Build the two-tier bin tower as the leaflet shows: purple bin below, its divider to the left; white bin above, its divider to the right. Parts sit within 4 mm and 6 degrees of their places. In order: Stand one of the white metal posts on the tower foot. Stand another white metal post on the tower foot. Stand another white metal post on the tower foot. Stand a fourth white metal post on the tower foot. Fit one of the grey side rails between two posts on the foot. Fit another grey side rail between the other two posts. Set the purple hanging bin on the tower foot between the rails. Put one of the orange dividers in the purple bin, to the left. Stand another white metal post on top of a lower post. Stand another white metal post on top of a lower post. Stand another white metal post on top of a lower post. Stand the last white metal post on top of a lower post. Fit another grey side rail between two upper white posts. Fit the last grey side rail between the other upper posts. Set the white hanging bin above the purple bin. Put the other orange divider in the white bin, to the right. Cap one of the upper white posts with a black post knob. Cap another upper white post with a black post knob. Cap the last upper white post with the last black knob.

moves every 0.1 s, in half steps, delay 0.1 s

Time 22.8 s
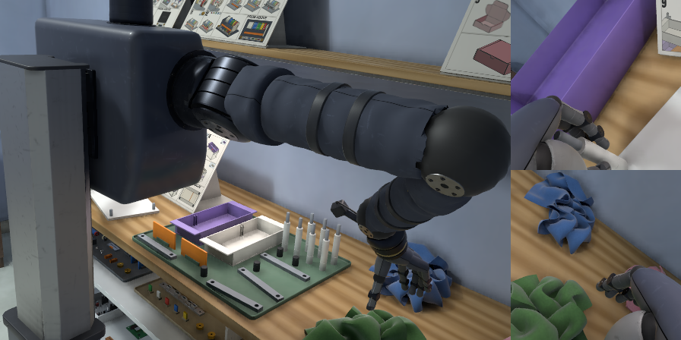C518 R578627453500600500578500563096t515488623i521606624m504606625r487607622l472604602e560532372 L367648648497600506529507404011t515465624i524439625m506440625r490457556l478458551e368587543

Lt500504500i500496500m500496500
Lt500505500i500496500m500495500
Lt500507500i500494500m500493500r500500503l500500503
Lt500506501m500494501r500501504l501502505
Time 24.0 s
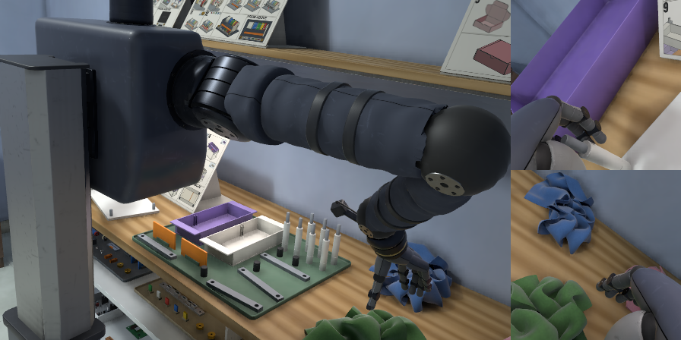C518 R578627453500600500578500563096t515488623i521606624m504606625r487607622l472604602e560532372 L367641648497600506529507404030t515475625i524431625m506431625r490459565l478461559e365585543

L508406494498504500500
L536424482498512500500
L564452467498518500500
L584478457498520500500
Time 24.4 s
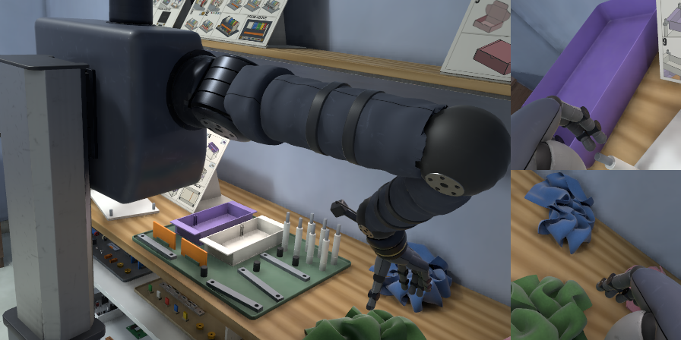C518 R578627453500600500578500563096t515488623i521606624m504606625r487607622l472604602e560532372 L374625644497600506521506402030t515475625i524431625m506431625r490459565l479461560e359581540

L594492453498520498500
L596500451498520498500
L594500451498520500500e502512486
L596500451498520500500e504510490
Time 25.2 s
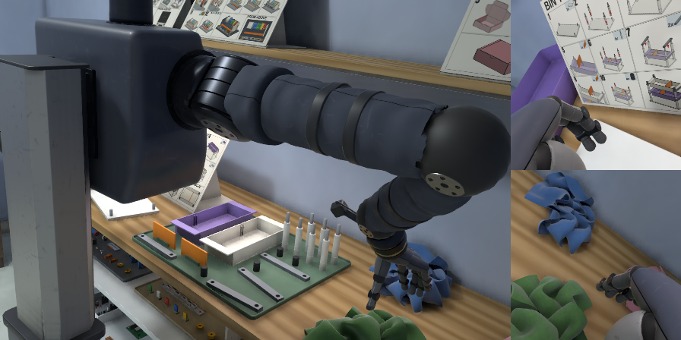C518 R578627453500600500578500563096t515488623i521606624m504606625r487607622l472604602e560532372 L416624623499600505491505401030t515475625i524431625m506431625r490459565l479461560e362587535

L594498453498520500500
L594498453498520498500
L594500451498520498500
L596500451498520500500
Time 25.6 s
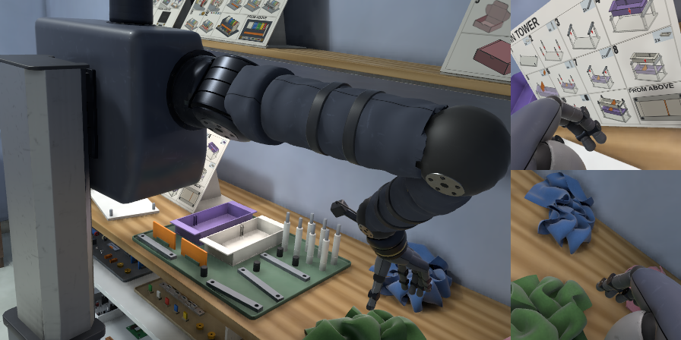C518 R578627453500600500578500563096t515488623i521606624m504606625r487607622l472604602e560532372 L436624613500600504476504403030t515475625i524431625m506431625r490459565l479461560e368591537

L596500451498520500500
L596498453500522500500
L594498453500522498500
L594498451498520498500
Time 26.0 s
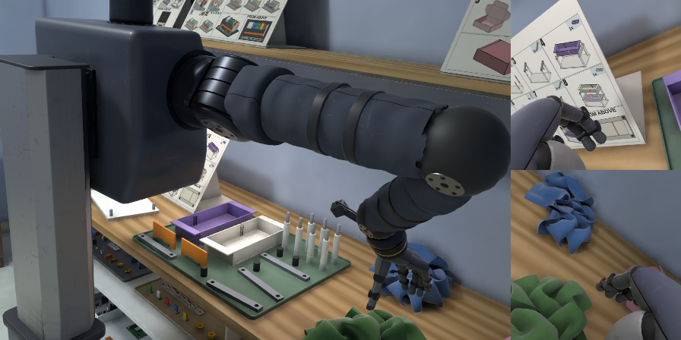C518 R579627453500600500578500563096t515488623i521606624m504606625r487607622l472604602e560532372 L457624602500600504461503408030t515475625i524431625m506431625r490459565l479461560e379596540

L596500451498520500500
L596500451498520500500
L594498453498520500500
L594498453500520500500
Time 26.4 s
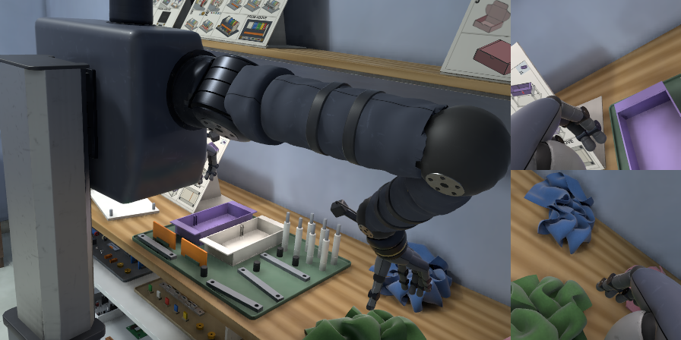C518 R579627453500600500578500563096t515488623i521606624m504606625r487607622l472604602e560532372 L478624592500600502448502415030t515475625i524431625m506431625r490459565l479461560e393600542

L596500451500520500500
L594500451498522500500
L594498451498520500500
L596498451500520498500e570500503
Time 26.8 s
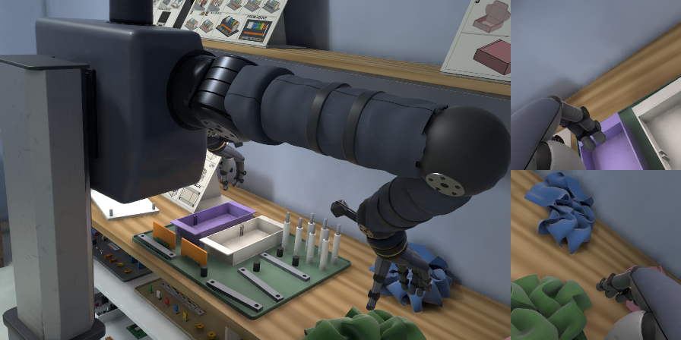C518 R578627453500600500578500563096t515488623i521606624m504606625r487607622l472604602e560532372 L498623581500600501435501424030t515475625i524431625m506431625r490459565l479461560e409603543

L596498451500520498500
L594498453498520500500
L594498451498520500500
L596498451500522500500e570480509
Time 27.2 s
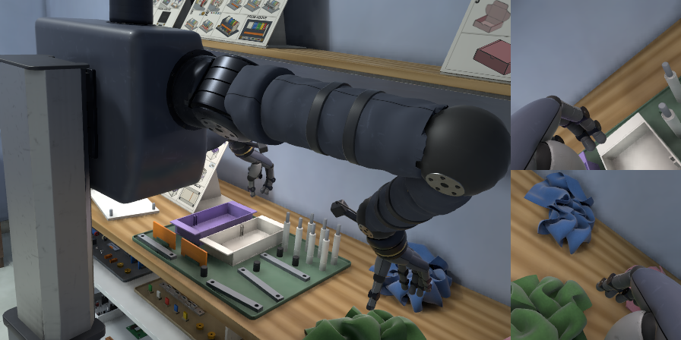C518 R578627453500600500578500563096t515488623i521606624m504606625r487607622l472604602e560532372 L519623570500600501424500435030t515475625i524431625m506431625r490459565l479461560e426601542

L590502453500520500500e562474515
L570516465498516500500e548482504
L546526476498510498500
L522518488500506498500
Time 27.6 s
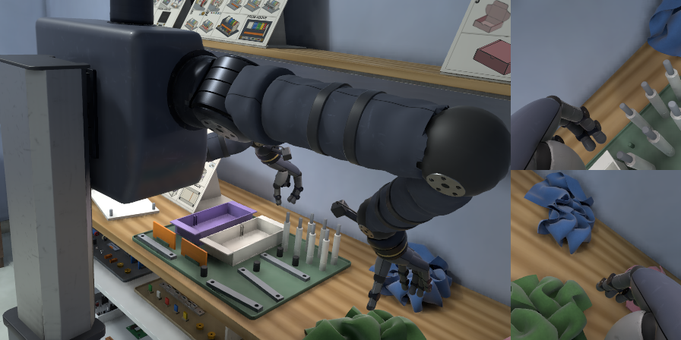C518 R579627453500600500578500563096t515488623i521606624m504606625r487607622l472604602e560532372 L535626562500600500417500444030t515475625i524431625m506431625r490459565l479461560e437598543

hold
hold
hold
hold
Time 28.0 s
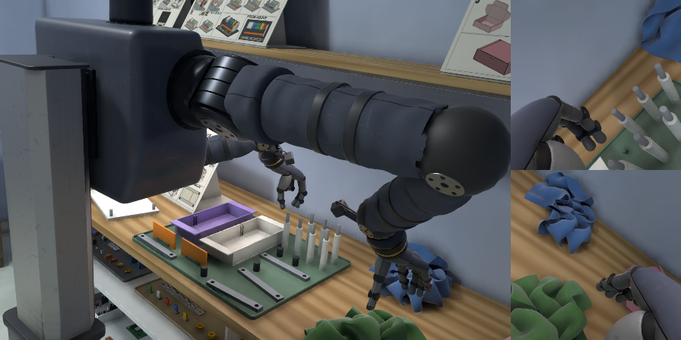C518 R578627453500600500578500563096t515488623i521606624m504606625r487607622l472604602e560532372 L536627562500600501416500445030t515475625i524431625m506431625r490459565l479461560e437598543

L498504500
L498526500
L498550500
L498564500
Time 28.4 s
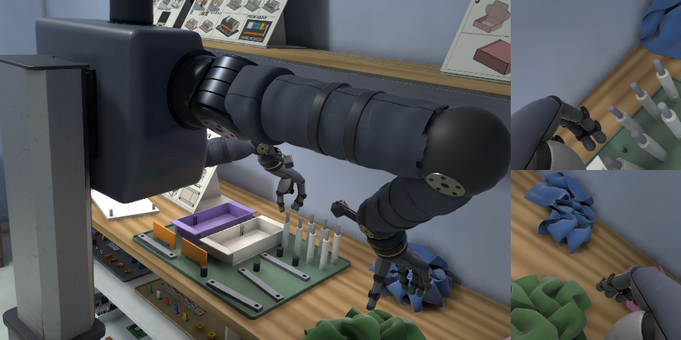C518 R578627453500600500578500563096t515488623i521606624m504606625r487607622l472604602e560532372 L536632562500600500416500445030t515475625i524431625m506431625r490459565l479461560e436599542

L498564500
L500558498
L500544498
L500524500
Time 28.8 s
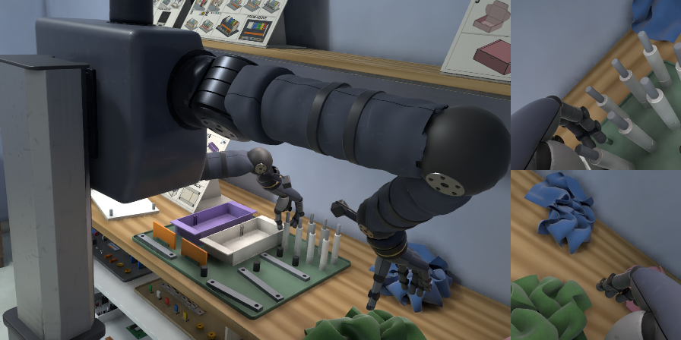C518 R579627453500600500578500563096t515488623i521606624m504606625r487607622l472604602e560532372 L536645562500600500416500445030t515475625i524431625m506431625r490459565l479461560e435601539

hold
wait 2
Lt500491500i500507501m500509500
Lt500489500i500511501m500512500
Lt500494500i500511500m500506500
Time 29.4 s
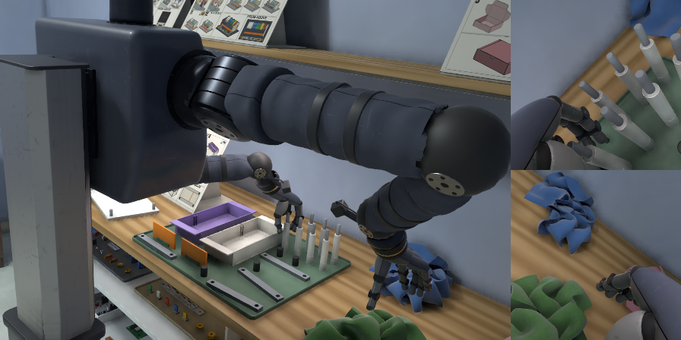C518 R579627453500600500578500563096t515488623i521606624m504606625r487607622l472604602e560532372 L536646562500600500416500445022t515471625i524434626m506435626r490459565l479461560e435601538

Lt500495499m500505499
Lt501492497i499503498m500503498l500500499
Lt502485495i499505498m500506497r500500497l501500497
Lt502487496i499504498
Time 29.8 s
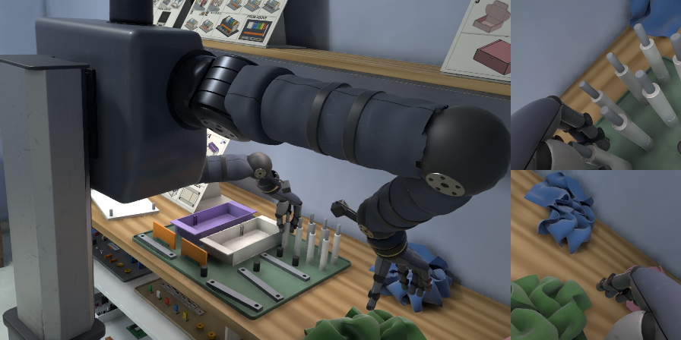C518 R579627453500600500578500563096t515488623i521606624m504606625r487607622l472604602e560532372 L536646562500600500416500445011t515466624i524440626m506440625r490459565l478461559e435601538

Lt501488496i499507498m500506498r500500497
Lt501488496r500500497l501500498
Ll501500498
L498484500
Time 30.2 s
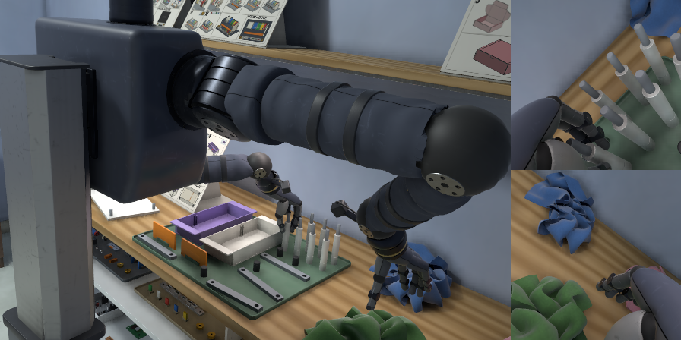C518 R579627453500600500578500563096t515488623i521606624m504606625r487607622l472604602e560532372 L536646562500600500416500445010t515465624i524440626m507440625r490460561l479461556e435601538

L498454500m499506497r500500497l500500498
L484436508500494500500
L458438520500486500500t501489497l500500498
L430456533500480500500r500499498l500499498e450502520
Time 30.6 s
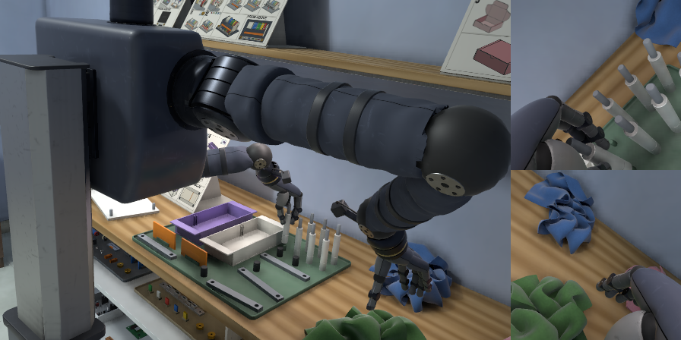C518 R579627453500600500578500563096t515488623i521606624m504606625r487607622l472604602e560532372 L533636563500600501418501443010t515465624i524440626m506441625r490460559l479461554e432601541

L412478543500478500500t501487495i498508497m500506497
L402492549500476500500t501485495m500507497
L398498549500476500500r499499499l500499499
L400498547500478500500t502484495i498508497
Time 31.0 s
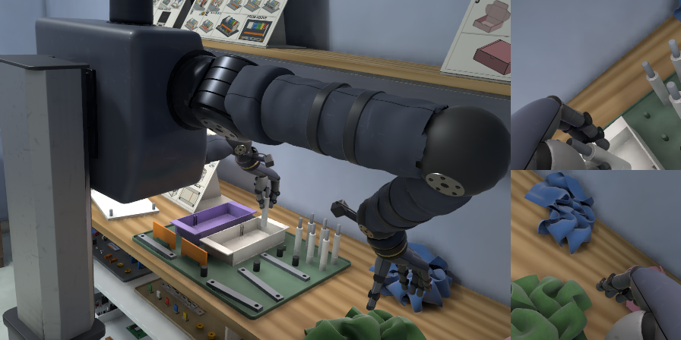C518 R578627453500600500578500563096t515488623i521606624m504606625r487607622l472604602e560532372 L514631572501600501429501429010t515465624i524440625m506441625r490459557l479460552e416602543

L402496547500478500500t502484494i498509497r499499499l500499499
L402496547500476500500r500498499
L400498549500476500500
L402498551502478500500t501485495e424482505
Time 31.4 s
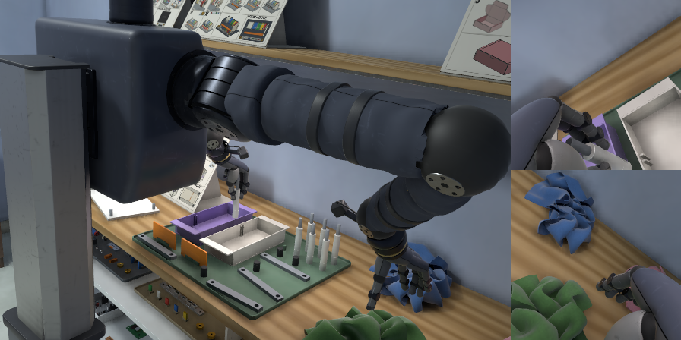C518 R579627453500600500578500563096t515488623i521606624m504606625r487607622l472604602e560532372 L492630583502600501443502418009t515465624i524440625m506441625r490457556l478458551e399601543

L405496555502478500500
L407496557500476500500
L407496559500476500500
L409496561502478502500
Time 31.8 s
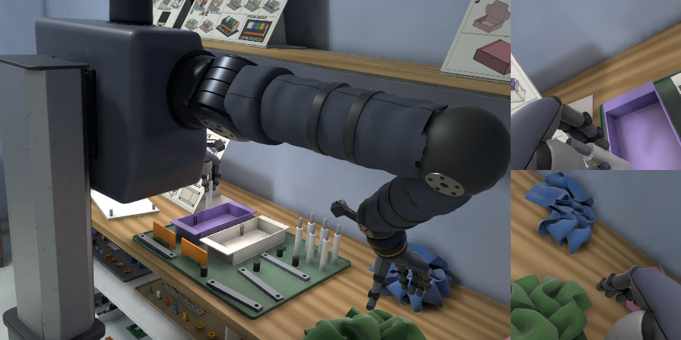C518 R578627453500600500578500563096t515488623i521606624m504606625r487607622l472604602e560532372 L472630595502600502458503409009t515465624i524440625m506441625r490457556l478458551e384596543

L411496563502478502500
L413498565500476500500
L415498569500476500500
L417496571502478500500
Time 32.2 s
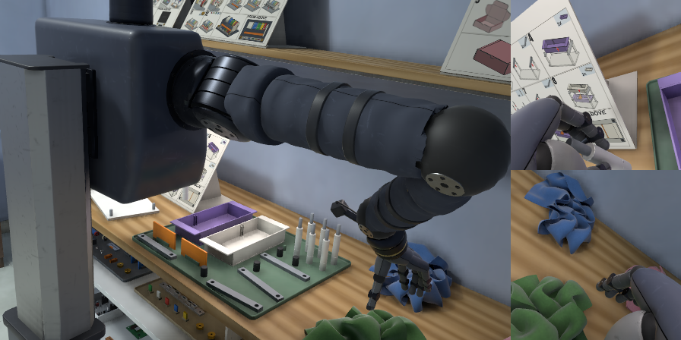C518 R578627453500600500578500563096t515488623i521606624m504606625r487607622l472604602e560532372 L452629609501600503474503404009t515465624i524440625m506441625r490457556l478458551e374592543

L419496573502478500500e474474510
L421496575502476500500e482476514
L421496577502476502500
L425496579502478502500
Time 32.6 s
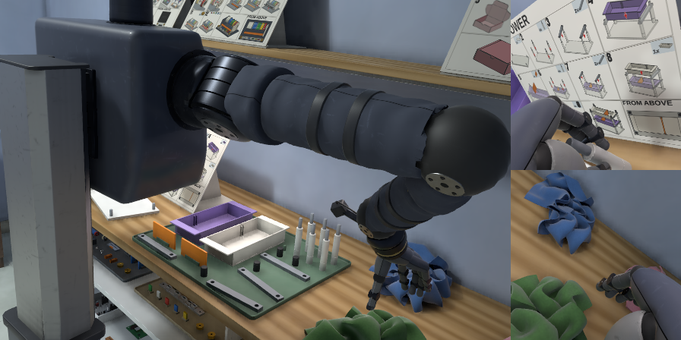C518 R578627453500600500578500563096t515488623i521606624m504606625r487607622l472604602e560532372 L434628625501600504491504400009t515465624i524440625m506441625r490457556l478458551e370587546

L427496581502478500500
L427496583502476500500
L427494583502476500500
L429494581502476502500
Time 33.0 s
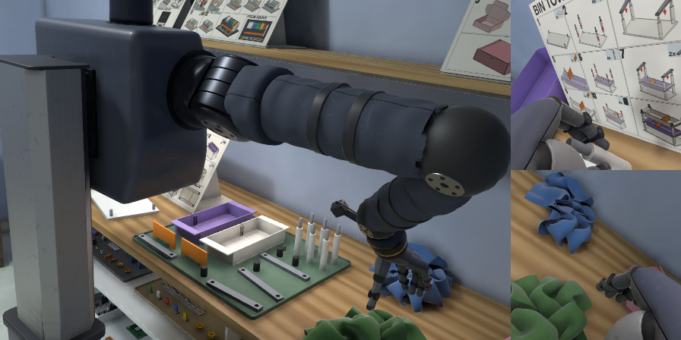C518 R578627453500600500578500563096t515488623i521606624m504606625r487607622l472604602e560532372 L418628643500600504508504400009t515465624i524440625m506441625r490457556l478458551e373584551

L429496581502476502500
L431502581502478502500
L433512579502478502500
L447528561504480502500
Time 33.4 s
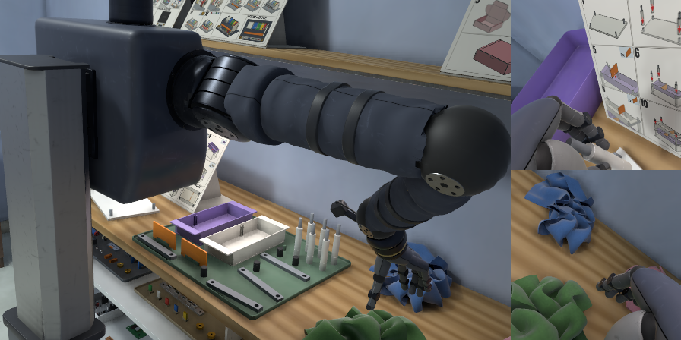C518 R578627453500600500578500563096t515488623i521606624m504606625r487607622l472604602e560532372 L402628661499600505525505403009t515465624i524440625m506441625r490457556l478458551e382580560

L470546532504486500500
L490544512502492500500
hold
L502504500
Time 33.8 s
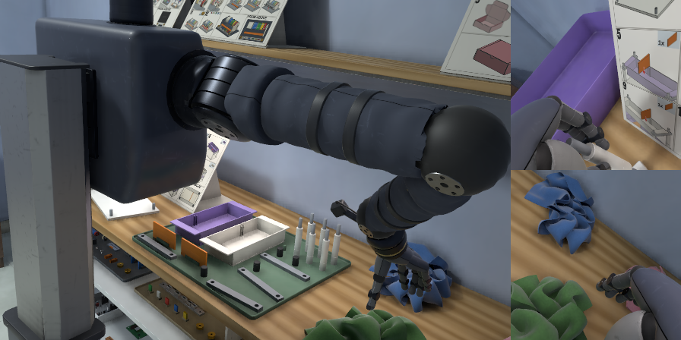C518 R578627453500600500578500563096t515488623i521606624m504606625r487607622l472604602e560532372 L396636667499600505534506406009t515465624i524440625m506441625r490457556l478458551e388579563

hold
L500500498500500502500
hold
L500500500
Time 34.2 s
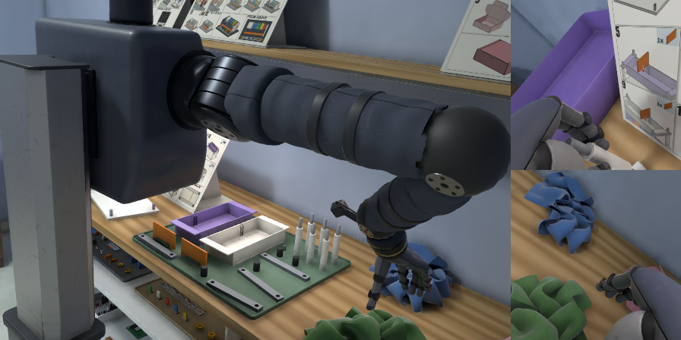C518 R578627453500600500578500563096t515488623i521606624m504606625r487607622l472604602e560532372 L396636667498600506534506406009t515465624i524440625m506441625r490457556l478458551e388579563

L500502500
L502506500498500498500
L500508500
L500508500498500498500
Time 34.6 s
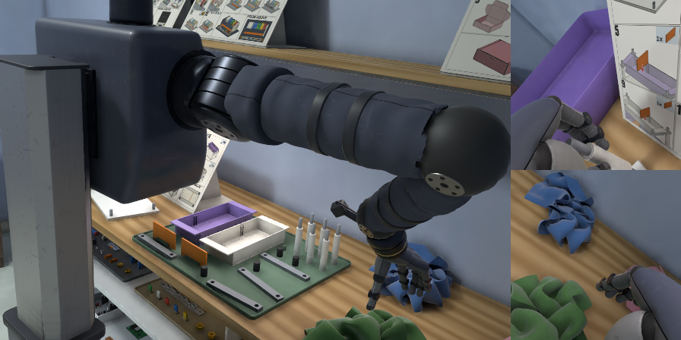C518 R578627453500600500578500563096t515488623i521606624m504606625r487607622l472604602e560532372 L396637667498600505534505406009t515465624i524440625m506441625r490457556l478458551e389579563

L502510498
L500510498
L500510500
L500510500
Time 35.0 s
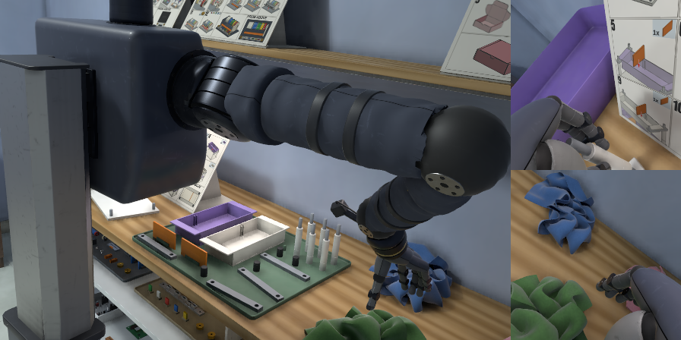C518 R578627453500600500578500563096t515488623i521606624m504606625r487607622l472604602e560532372 L396639667499600504534504406009t515465624i524440625m506441625r490457556l478458551e390579563

L500512500
L500512500
L500510500
L500510500
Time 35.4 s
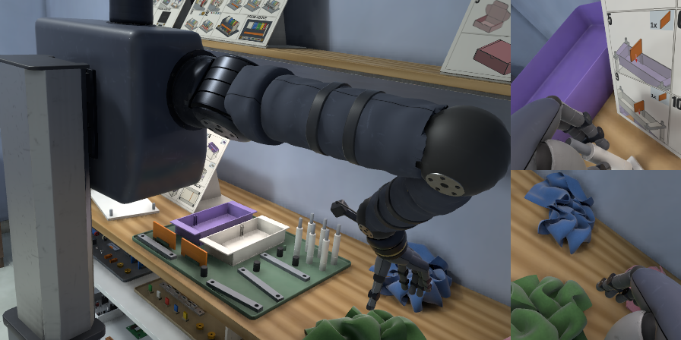C518 R578627453500600500578500563096t515488623i521606624m504606625r487607622l472604602e560532372 L397641667499600504534504406009t515465624i524440625m506441625r490457556l478458551e391580564

L500512500
L500510500
L500510500
L500510500
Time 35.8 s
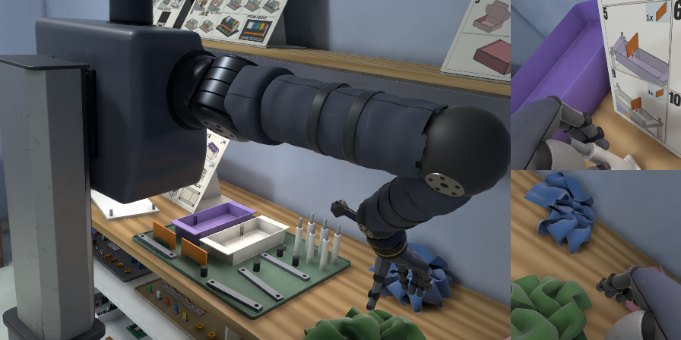C518 R578627453500600500578500563096t515488623i521606624m504606625r487607622l472604602e560532372 L396644667499600504534504406009t515465624i524440625m506441625r490457556l478458551e392580564

hold
L500506498
hold
hold
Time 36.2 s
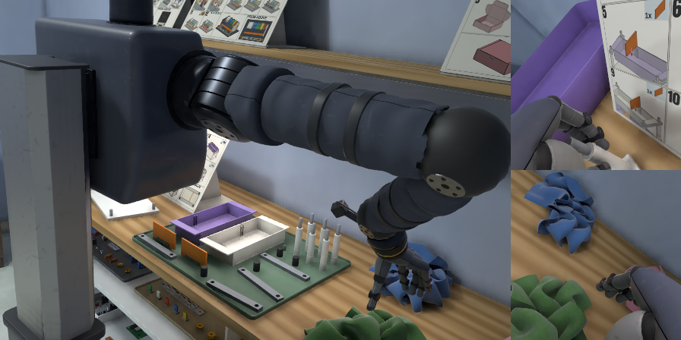C518 R579627453500600500578500563096t515488623i521606624m504606625r487607622l472604602e560532372 L397644667499600505534505406009t515465624i524440625m506441625r490457556l478458551e393580564

L500502500500500500500
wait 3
L500500500
hold
hold
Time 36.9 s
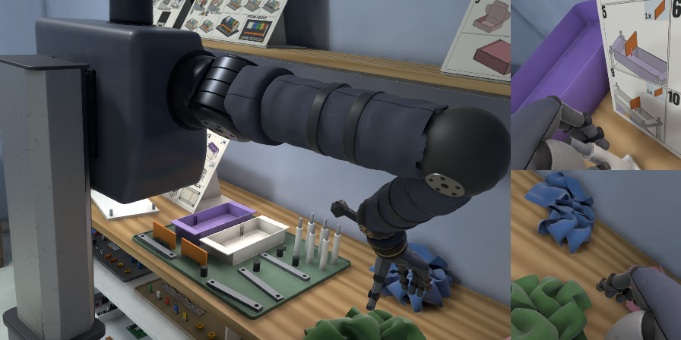C518 R578627453500600500578500563096t515488623i521606624m504606625r487607622l472604602e560532372 L397644667499600505534505406010t514465624i524440625m506441625r490457556l478458551e392580564

hold
Lt500487496i498508497
L500502500t500494498i499504499m500503499
L500506500t500501500i500499500m500499500
L500506500498500500500t500502500i500498500m500498500
Lt500503500i500497500m500497500
Lt500503500i500496500m500496500
Lt501508500i500492500m500492500r500501502l500501501
